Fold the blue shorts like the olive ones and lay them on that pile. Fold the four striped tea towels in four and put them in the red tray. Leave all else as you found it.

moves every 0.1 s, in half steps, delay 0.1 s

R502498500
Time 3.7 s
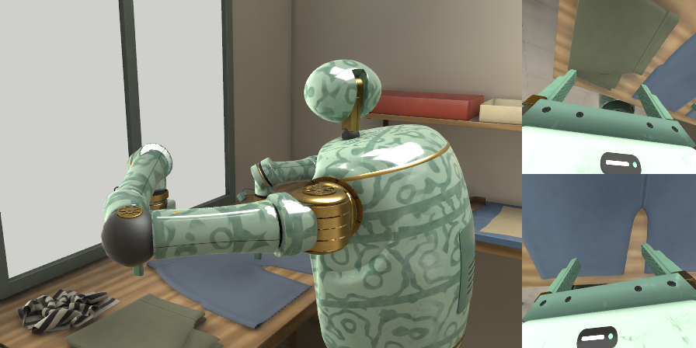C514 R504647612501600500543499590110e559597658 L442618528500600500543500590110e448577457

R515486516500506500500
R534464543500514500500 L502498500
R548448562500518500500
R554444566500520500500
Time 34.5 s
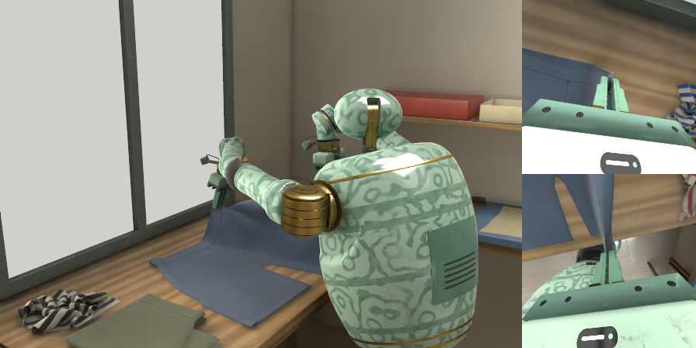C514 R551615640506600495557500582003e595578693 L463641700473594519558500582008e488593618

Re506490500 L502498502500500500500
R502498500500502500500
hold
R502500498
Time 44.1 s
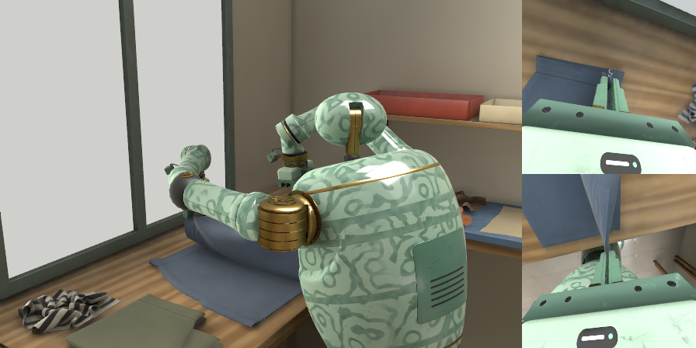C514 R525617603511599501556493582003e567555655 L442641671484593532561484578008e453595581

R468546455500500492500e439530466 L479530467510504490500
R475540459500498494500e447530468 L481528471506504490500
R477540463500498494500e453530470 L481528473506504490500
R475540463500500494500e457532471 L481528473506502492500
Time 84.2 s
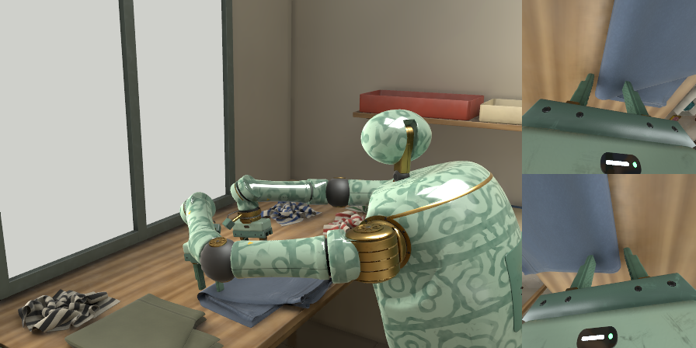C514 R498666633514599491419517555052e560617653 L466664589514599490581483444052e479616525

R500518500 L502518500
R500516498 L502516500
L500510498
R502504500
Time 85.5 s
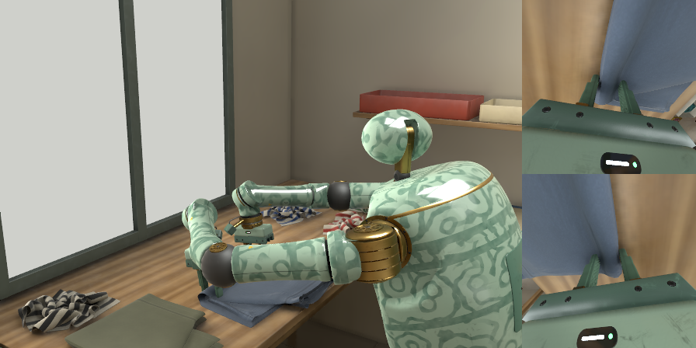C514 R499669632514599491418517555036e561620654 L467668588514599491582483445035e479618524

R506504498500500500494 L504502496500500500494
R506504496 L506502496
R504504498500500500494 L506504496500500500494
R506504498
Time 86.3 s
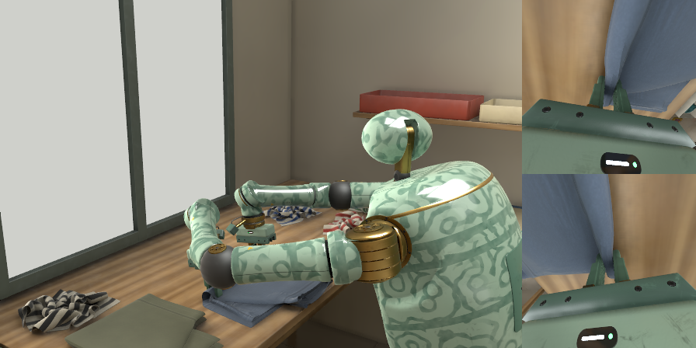C514 R500669631513599491418516555016e562620655 L469667588514599492582484445016e478619522

R506508498500500500493 L504506494498500502493
R506506498500500502493 L504506494498500502493
R506508498502500502494 L504506494500500502494
R504508498
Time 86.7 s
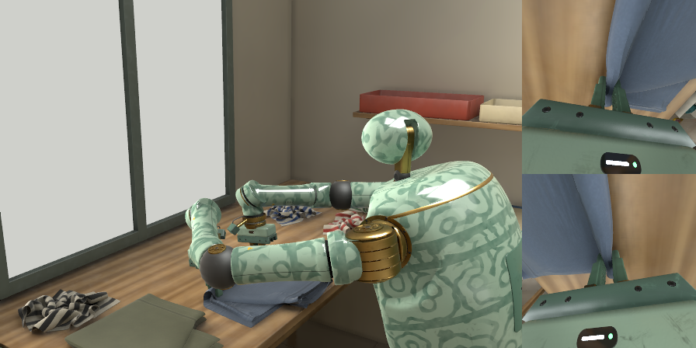C514 R501669631512599491418515555013e563620656 L470667587513599492582485445012e478618521

hold
hold
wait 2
R508490496502500502500 L506490494500500504500
R514472494504500506500 L512472492502500508500
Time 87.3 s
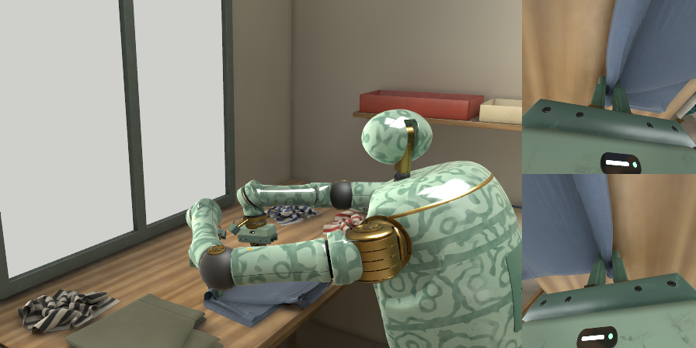C514 R501669630512599492418514556013e563620656 L470667587512599493582486445012e478619520

R516462491506500508500 L514460490504500508500
R514456492506500508500e508482514 L514456490506500508500
R512456492504500508500 L514456490506500508500
R512456494504500508500 L514456492504500508500
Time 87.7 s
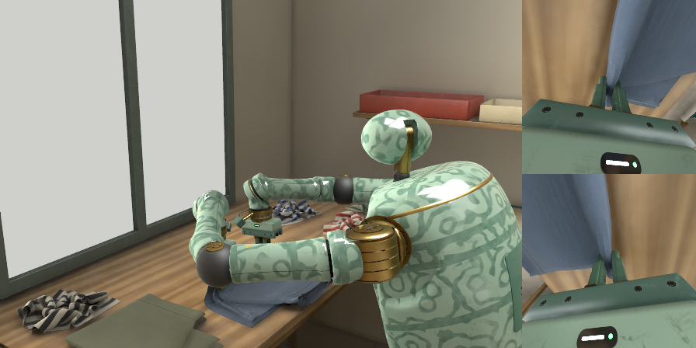C514 R503662629506600496418508556012e565616660 L472660585506600496583492444012e477615516

R512454494506498508500 L512454492504500508500
R512458494506498506500 L512458492504500508500
R508474496502500504500 L508474494
R504490498
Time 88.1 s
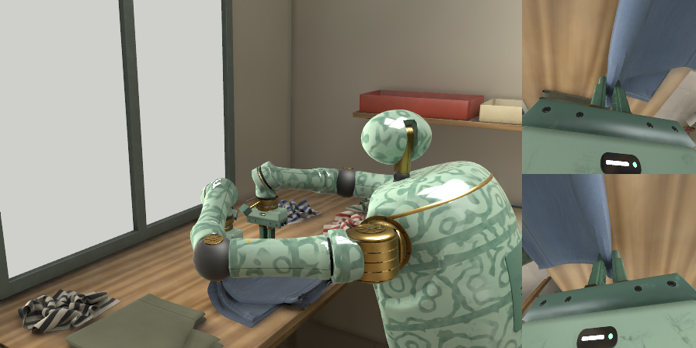C514 R505653628501600500417501556012e567611662 L475651584500600500583499444012e476609512

hold
hold
hold
R516468491 L516468491
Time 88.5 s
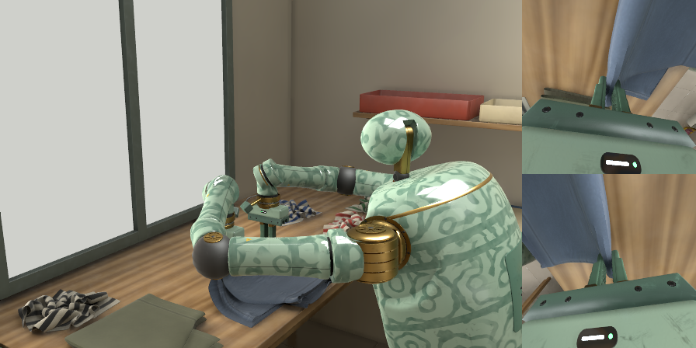C514 R505652627500600500417500556012e567610663 L475650583500600500583500444012e476608512

R529438481 L529438481
R537422477502500500500 L537420475
R537426477 L535426475
R535426477 L533426477
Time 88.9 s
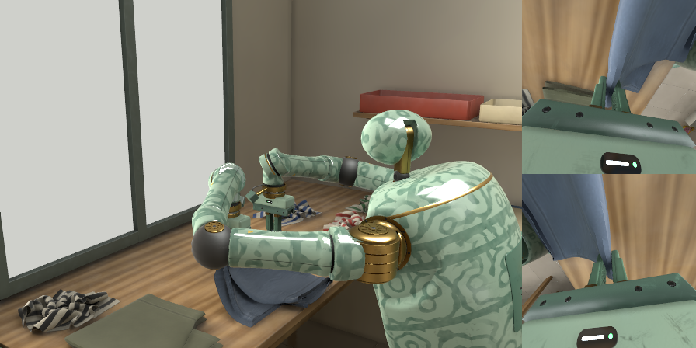C514 R510641624499600500417499556012e569601664 L480640580499600500583501444012e476600509

R535424477 L535424477
R537424477 L537422475
R535432479e514448496 L533430477e512452486
R522456487 L521456485
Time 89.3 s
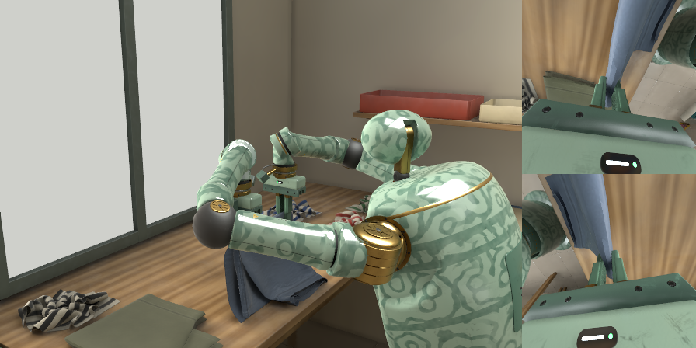C514 R517626619500600500417499556012e571587664 L487624575500600500583500444012e478588506

R510482494
L502498500
R500500500
hold
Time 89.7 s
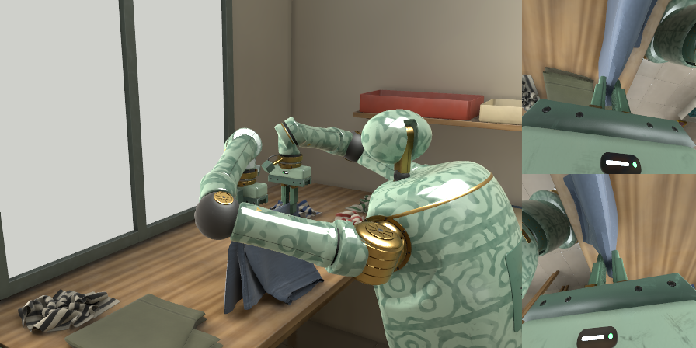C514 R520620618500600500417500556012e573583663 L489619574500600500583500444012e479584505

hold
R502496500 L500496498
R502484498e512468496 L502484498e508476492
R504468498e522436487 L504468498502500502500e518448487
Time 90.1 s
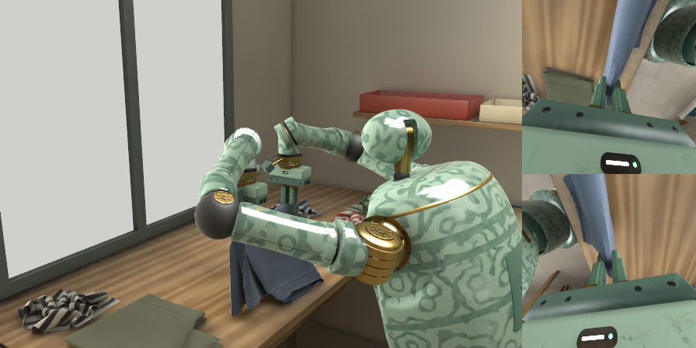C514 R520620618500600500417500556012e572583663 L489619574500600500583500444012e479584505

R506450498502500502500e527422483 L506450496e524432487
R506448498e523434483 L504450496e522440491
R502454500e519442483 L502454500e520446495
R500456500e517444483 L500456500e520446497
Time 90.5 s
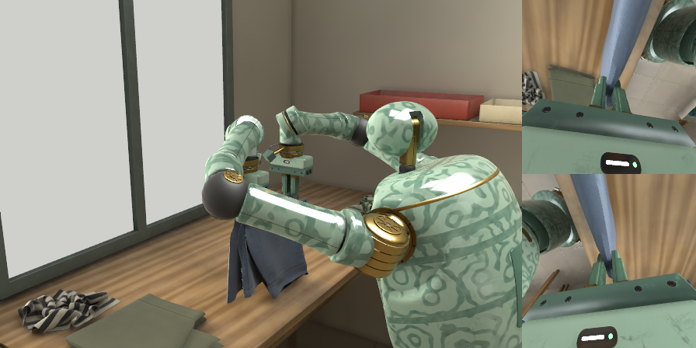C514 R520611617499600501417499556012e577569660 L490610573499600501583501444012e483572503

R502454500e515446483 L500454498e520446495
R500452500e515446483 L500452498e520446497
R500454500e513448482 L500454500e518448499
R500458500e511452484 L500458500e518450499
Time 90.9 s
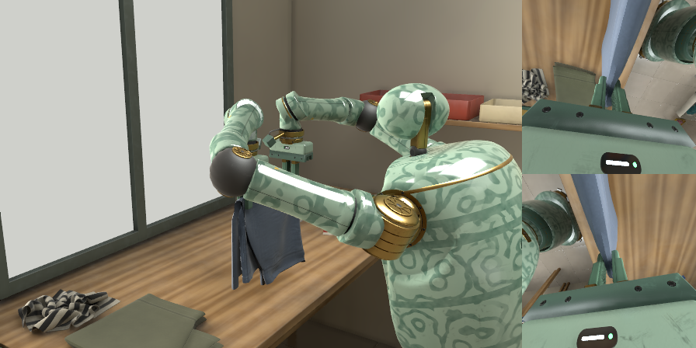C514 R520602617499600501417499556012e580557656 L490600573499600501583501444012e487561502

R500466502e510458486 L500466500500500500500e514458502
R498480502498500500500e506470490 L498480500e510468502
L498494502
hold
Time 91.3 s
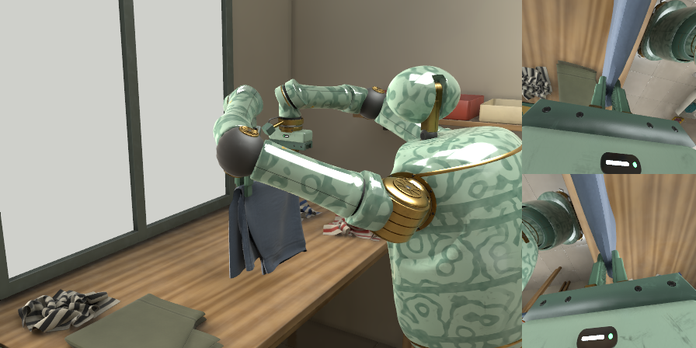C514 R520595617500600500417500556012e582549653 L490593573500600500583501444012e490552502

L500500500
L500494498500500500500
hold
hold
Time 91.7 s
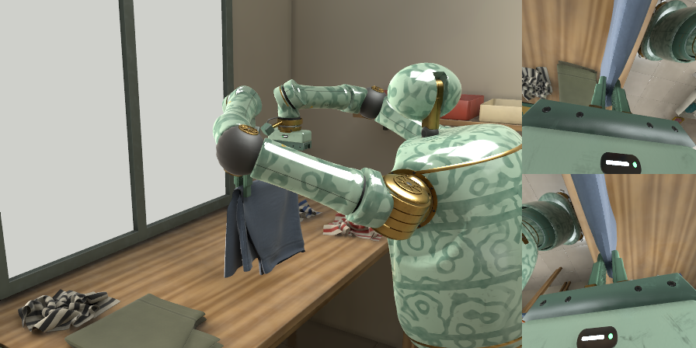C514 R520595618500600500417500556012e582549653 L489594574500600500583500444012e490552502

hold
hold
hold
hold
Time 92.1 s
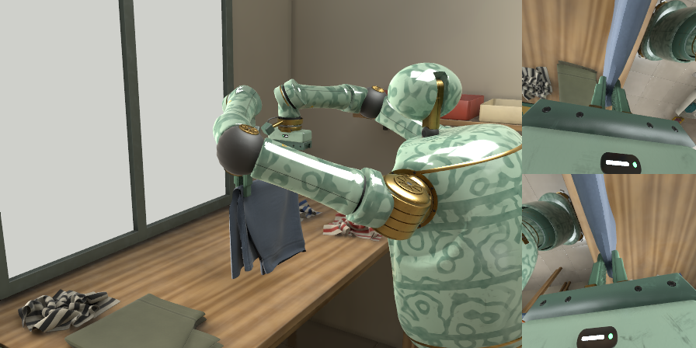C514 R520595618500600500417500556012e582549653 L489594574500600500583500444012e490552502

hold
hold
hold
hold
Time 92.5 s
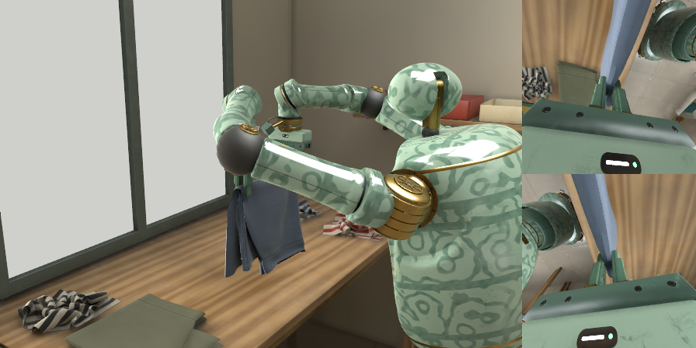C514 R520595618500600500417500556012e582549653 L489594574500600500583500444012e490552502

hold
hold
hold
hold
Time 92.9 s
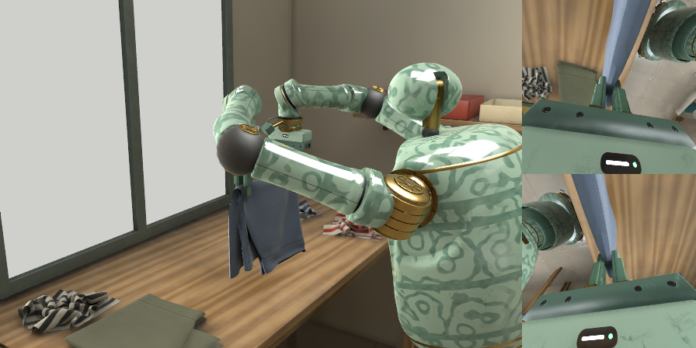C514 R520595618500600500417500556012e582549653 L489594574500600500583500444012e490552502

hold
hold
hold
hold
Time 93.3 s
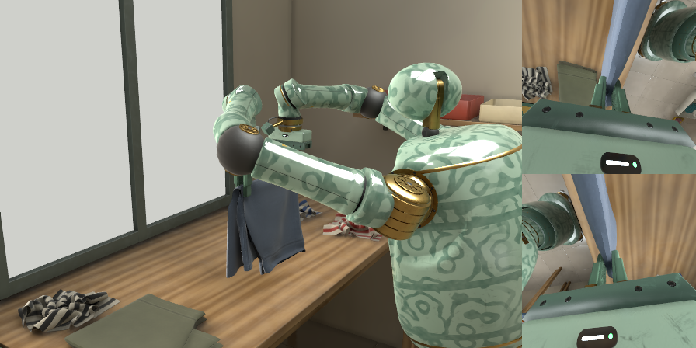C514 R520595618500600500417500556012e582549653 L489594574500600500583500444012e490552502

hold
hold
hold
hold
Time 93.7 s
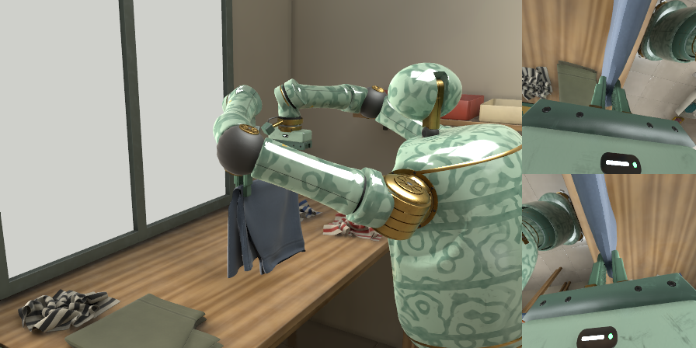C514 R520595618500600500417500556012e582549653 L489594574500600500583500444012e490552502

hold
R517498517502492500500 L530498509500492500500
R533498535502484500500 L561498520500484500500
R542498545500482500500 L575496527498480500500
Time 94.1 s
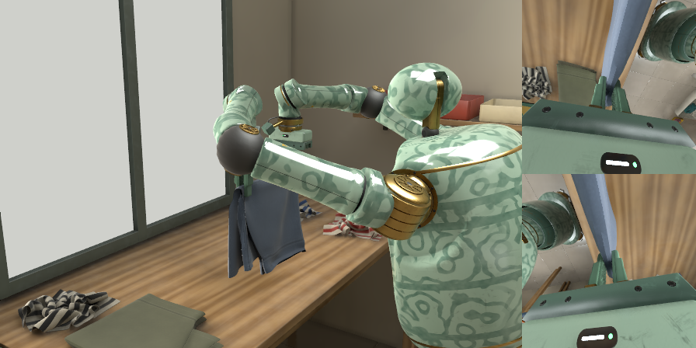C514 R520595619500600500416500554012e583549654 L491594574500600501584500446012e491551502

R540498543500482498500 L573496527498480498500
R537498541500480498500 L571498524500480498500
R540498543500480498500 L573498523502480498500
R542496543500480500500 L575496525500482500500
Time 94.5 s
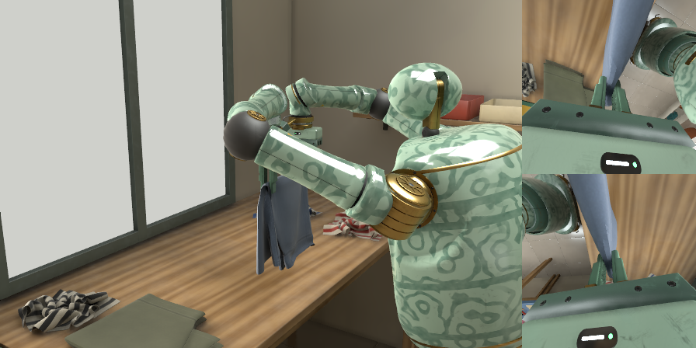C514 R529595628500600500409500542012e592551662 L506594580500600500591500459012e494545509

R540496543502480500500 L573496525500482500500
R537498541502480498500 L573498527500480498500
R535498537500482498500 L571498530500480498500
R537498537500482500500 L573498531500480500500
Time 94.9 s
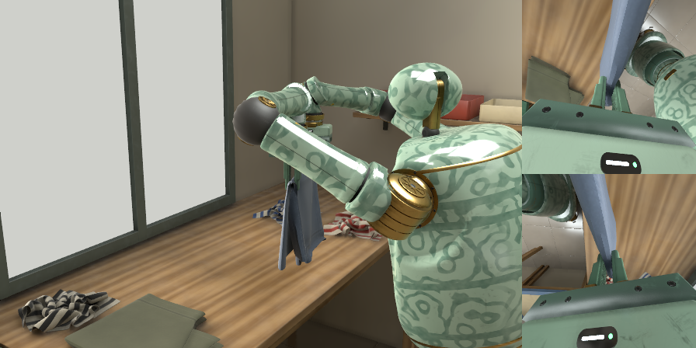C514 R537595637500600500404500528012e601554668 L522594585500600500596500472012e498540517

R539498537500480500500 L575496531500480500500
R537498535502480500500 L573496529502482498500
R535498535502480500500 L571496530502482498500
R535498535500480498500 L571498530500480500500
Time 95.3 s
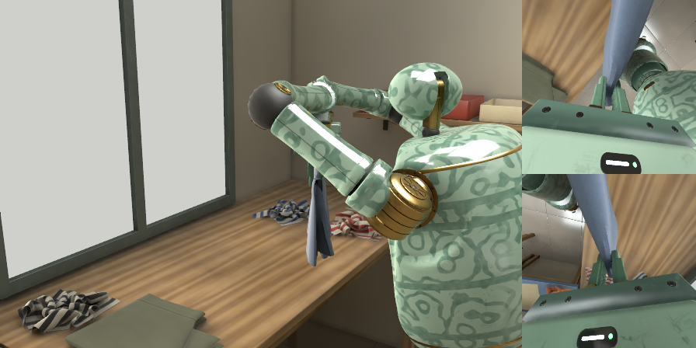C514 R545595645500600500401500514012e609557672 L537594592500600499599500486011e506534527

R537498537500480498500 L573498531500480500500
R537498535500480500500 L575498533500480500500
R537498531500482500500 L573496535502482500500e542498549
R537496531500482500500 L573496535502482500500e540508553
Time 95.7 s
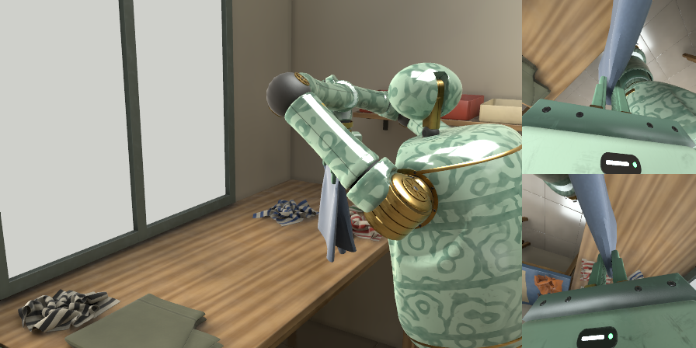C514 R552595652500600500400500499012e618560675 L552594599500600499600500501010e516529537

R535498531502480500500 L571498536500480498500e538514553
R535498531502480500500 L573496537500480498500e544512553
R537498531500480498500 L573498537502480500500e544518553
R537496531500482498500e540502503 L571498536502482500500e544524554
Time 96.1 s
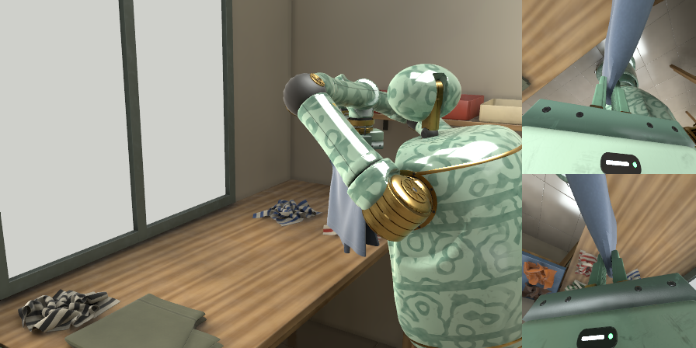C514 R560595659500600501401500485012e626563677 L568593607500600499599500515010e525532549

R533498529500482500500e538500501 L567498534500482500500e546520544
R521498517 L545498520
R508498506502496500500 L516498505502496500500
L500498498
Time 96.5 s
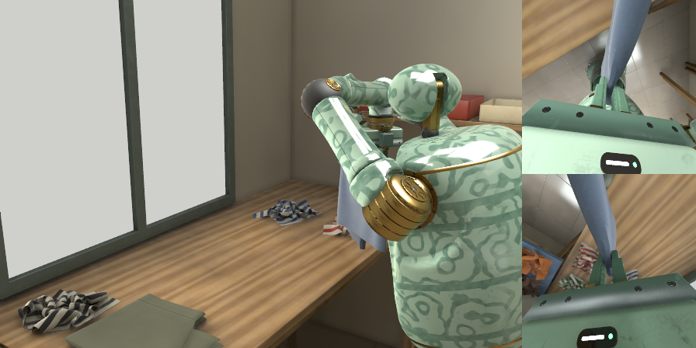C514 R566595665500600500404500473012e633564677 L581594613500600499596501527010e534535558

hold
hold
B501500501
B503502505
